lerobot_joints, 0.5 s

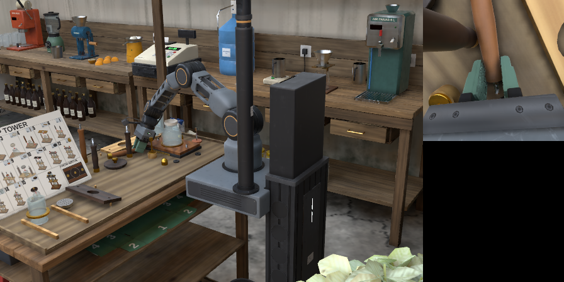R joints 12 58 74 37 48 79, 645 -38 31, 20 41 -89, 90 -43 0, 24. Torso joints 537. Base. Camera -904 1451 833, 57 -75 -34, -80 -60 -4
{"j1.pos": 11.9, "j2.pos": 58.2, "j3.pos": 73.6, "j4.pos": 37.0, "j5.pos": 47.6, "j6.pos": 78.5, "grip.pos": 25, "t1.pos": 537.3, "forward.pos": 0.0, "left.pos": 0.0, "turn_left.pos": 0.0}

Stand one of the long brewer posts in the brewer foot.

{"j1.pos": 12.8, "j2.pos": 57.2, "j3.pos": 67.3, "j4.pos": 33.8, "j5.pos": 54.4, "j6.pos": 82.1, "grip.pos": 0, "t1.pos": 537.4, "forward.pos": 0.0, "left.pos": 0.0, "turn_left.pos": 0.0}
